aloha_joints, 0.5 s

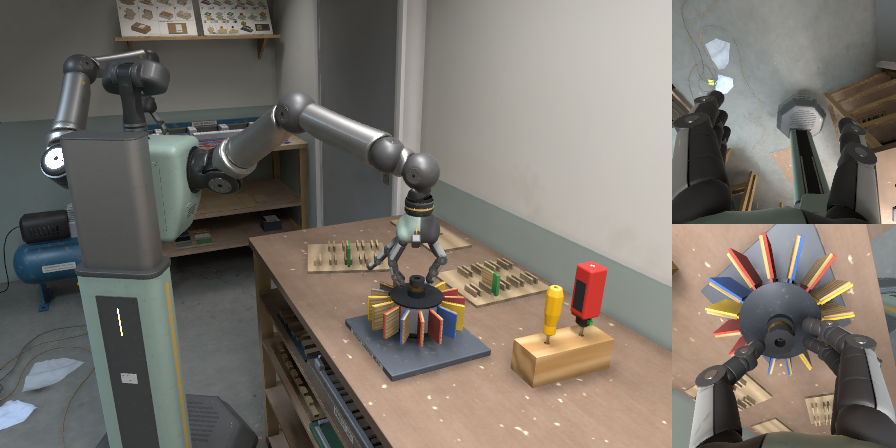R joints 35 139 -141 57 11 72 -26, -284 -769 157, 1 1 -100, -1 100 1, 44, tips 0 -32 145, 23 29 147, 0 30 147, -23 99 132. L joints 141 12 -143 65 -84 59 -149, 606 235 277, 1 0 -100, 0 -100 0, 126, tips 0 76 145, 23 -74 147, 0 -74 147, -23 -74 147. Torso joints 631. Base. Camera -1366 -728 678, 93 11 -35, 12 -99 -1
[2.455, 0.207, -2.502, 1.128, -1.461, 1.034, -2.592, 1.00, 0.000, 0.076, 0.145, 0.023, -0.074, 0.147, 0.000, -0.074, 0.147, -0.023, -0.074, 0.147, 0.611, 2.422, -2.459, 0.990, 0.198, 1.249, -0.446, 0.35, 0.000, -0.032, 0.145, 0.023, 0.029, 0.147, 0.000, 0.030, 0.147, -0.023, 0.099, 0.132, 0.631, 0.000, 0.000, 0.000]

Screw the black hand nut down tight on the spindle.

[2.455, 0.207, -2.503, 1.127, -1.461, 1.034, -2.593, 1.00, 0.000, 0.076, 0.145, 0.023, -0.074, 0.147, 0.000, -0.074, 0.147, -0.023, -0.074, 0.147, 0.632, 2.401, -2.586, 0.947, 0.513, 1.243, -1.250, 0.34, 0.000, -0.032, 0.145, 0.023, 0.029, 0.147, 0.000, 0.030, 0.147, -0.023, 0.103, 0.129, 0.632, 0.000, 0.000, 0.000]
